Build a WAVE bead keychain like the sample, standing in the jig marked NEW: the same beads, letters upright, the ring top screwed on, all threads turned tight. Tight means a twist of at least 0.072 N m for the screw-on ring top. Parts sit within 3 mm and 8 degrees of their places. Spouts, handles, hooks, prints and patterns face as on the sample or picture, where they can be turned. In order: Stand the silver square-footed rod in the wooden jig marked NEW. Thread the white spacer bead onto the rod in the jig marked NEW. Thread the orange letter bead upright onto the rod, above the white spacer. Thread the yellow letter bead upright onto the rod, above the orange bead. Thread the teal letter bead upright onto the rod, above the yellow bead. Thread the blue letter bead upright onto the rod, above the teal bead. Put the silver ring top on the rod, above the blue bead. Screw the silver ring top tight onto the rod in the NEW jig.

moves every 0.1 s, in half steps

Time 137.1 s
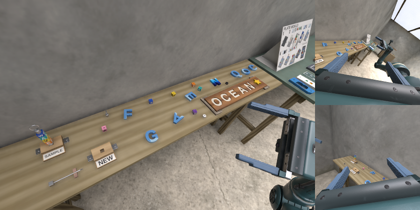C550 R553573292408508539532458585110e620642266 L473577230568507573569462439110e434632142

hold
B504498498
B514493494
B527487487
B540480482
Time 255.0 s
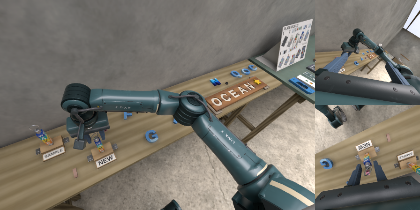C550 R456633310500600500406500465035e530589318 L446577251551507586581462455110e423636162

R500500500500384500500
R500500500502384501500
R500500500502384501500
R500500500502390499500
R500500500501430498500
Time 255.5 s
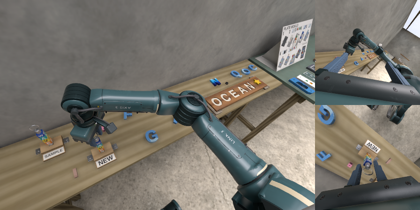C550 R456633310500600500489500401035e530589318 L446577251551507586581462455110e423636162

R500500500500472500500
hold
R500500500500500500474
hold
hold
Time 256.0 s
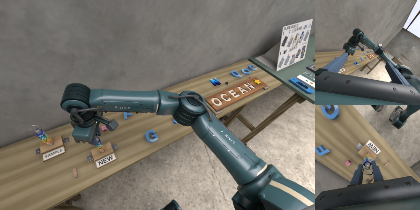C550 R456633310500600500494500400021e530589317 L446577251551507586581462455110e423636162

hold
hold
hold
R499500502500508500500
R499500502500546500500
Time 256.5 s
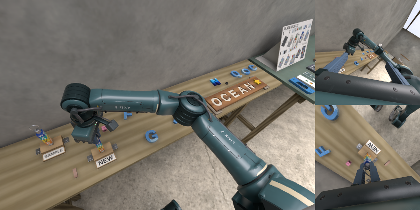C550 R456633310500600500489500401014e530589317 L446577251551507586581462455110e423636162

R500500500500588500500
R500500500500612500500
R500500500500616500500
R500500500500616500500
R500500500500616500500
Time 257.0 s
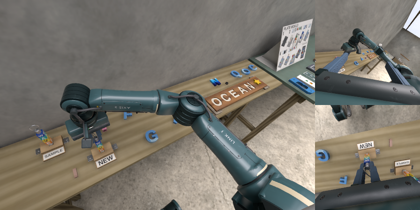C550 R456633310500600500411500455014e530589317 L446577251551507586581462455110e423636162

R500500500500616500500
R500500500499616502500
R500500500499616502500
R500500500498616501500
R500500500498616499500
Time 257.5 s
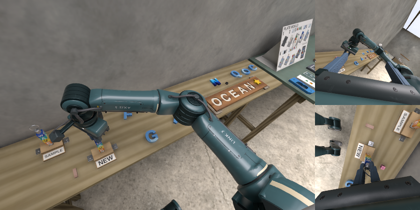C550 R456633310500600500416500554014e530588317 L446577251551507586581462455110e423636162

R500500500500616500500e498506499
R500500500500616500500
R500500500499616502500
R500500500498618501500
R500500500500618500500
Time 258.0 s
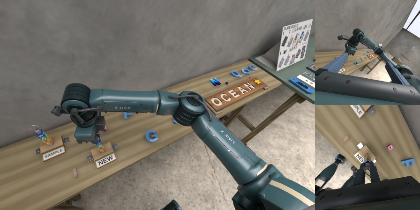C550 R456633310500600500504500600014e530589318 L446577251551507586581462455110e423636162

R500500500500616500500
R500500500500616500500
R500500500498616501500
R500500500498616501500
R500500500499616502500
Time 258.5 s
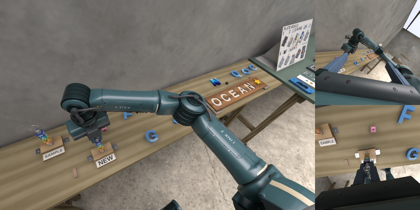C550 R456633310500600500588500548014e530589317 L446577251551507586581462455110e423636162

R500500500500616500500
R498500499500616500500
R498500499499616502500
R500500500499616502500
R500500500499616502500
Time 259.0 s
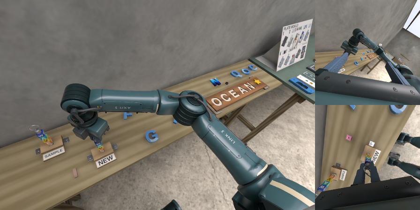C550 R456633310500600500586500449014e530589318 L446577251551507586581462455110e423636162

R500500500500618500500
R500500500500610500500
R499500502500570500500
R499500502499528502500
hold
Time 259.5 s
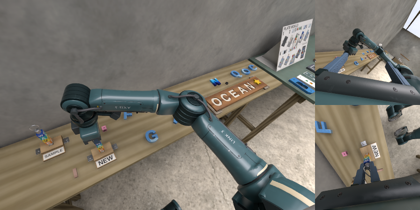C550 R456633310500600500539500408014e530588317 L446577251551507586581462455110e423636162

R500500500500500500500
hold
hold
R500500500500500500521
hold
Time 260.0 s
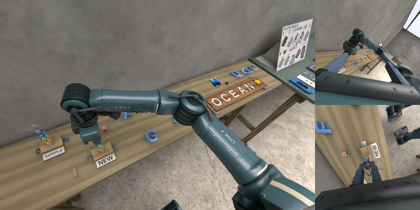C550 R456633310500600500539500408023e530588317 L446577251551507586581462455110e423636162

hold
hold
R500500500500492500500
R500500500500458500500
R500500500502420501500
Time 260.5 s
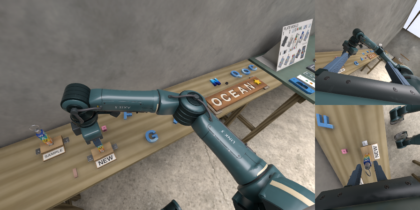C550 R456633310500600500550500413035e530588317 L446577251551507586581462455110e423636162

R500500500502398501500
R500500500500394500500
R500500500501394498500
R500500500502394499500
R500500500502394501500
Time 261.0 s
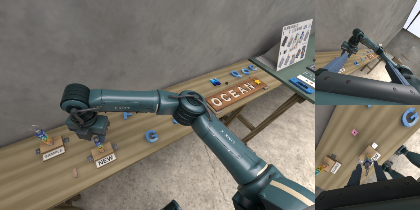C550 R456633310500600500600500497035e530588317 L446577251551507586581462455110e423636162

R500500500500394500500
R500500500500394500500
R500500500500394500500
R500500500502394501500
R500500500502394501500
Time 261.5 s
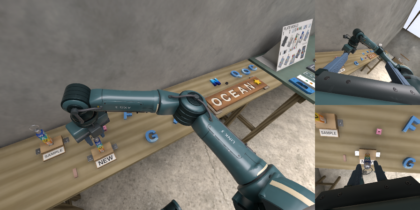C550 R456633310500600500568500573035e530589318 L446577251551507586581462455110e423636162

R500500500500394500500
R500500500501402498500
R500500500500436500500
R500500500500474500500
hold
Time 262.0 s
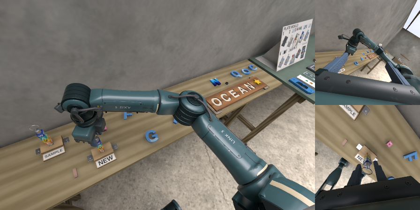C550 R456633310500600500508500600035e530589318 L446577251551507586581462455110e423636162

R500500500500500500474
hold
hold
hold
hold
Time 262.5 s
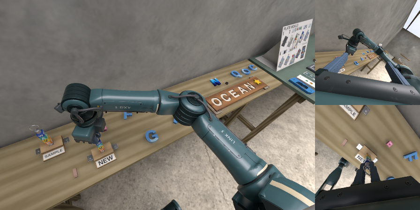C550 R456633310500600500508500600014e530589318 L446577251551507586581462455110e423636162

hold
R500500500500508500500
R500500500500540500500
R500500500500576500500
R500500500500596500500
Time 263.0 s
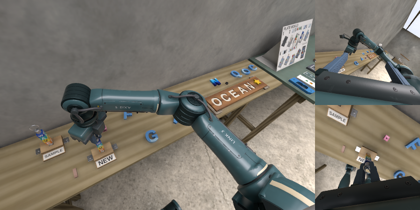C550 R456633310500600500543500590014e530589318 L446577251551507586581462455110e423636162

R500500500500600500500
R500500500500600500500
R500500500500600500500
R500500500500600500500
R500500500500600500500
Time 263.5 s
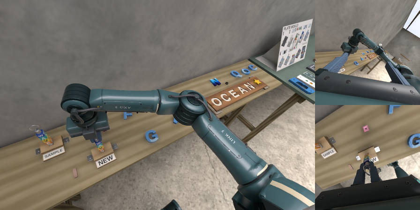C550 R456633310500600500597500523014e530588318 L446577251551507586581462455110e423636162

R500500500500600500500e496506499
R500500500498600499500
R500500500498600499500
R500500500499594502500
R500500500500560500500
